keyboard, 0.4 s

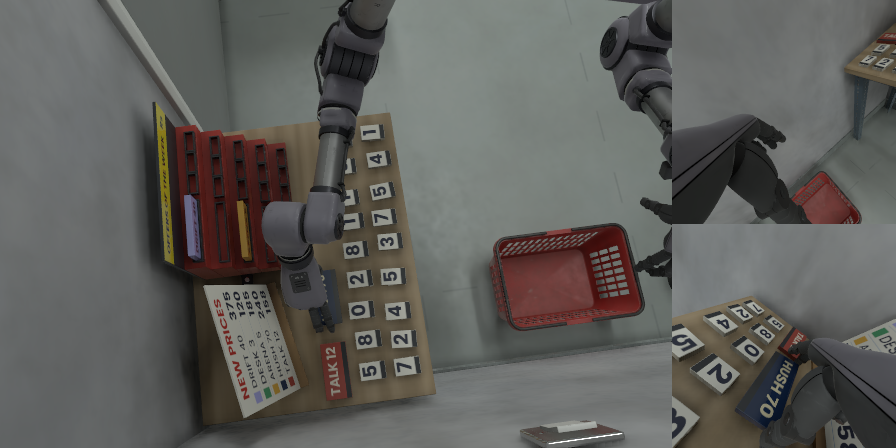R -41 1065 102, 5 100 3, 20 2 -98, 96, tips 14 2 125, 28 128 112, 5 122 123, -11 33 67, -26 32 63. L 549 915 185, -6 98 18, 3 -18 98, 96, tips 15 12 123, 26 -105 124, 5 -106 125, -16 -106 122, -40 -102 103. Base. Camera 1101, 0 98 22, 100 0 0

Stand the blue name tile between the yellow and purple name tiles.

R> a34 r72 w33 e6 j24 x3
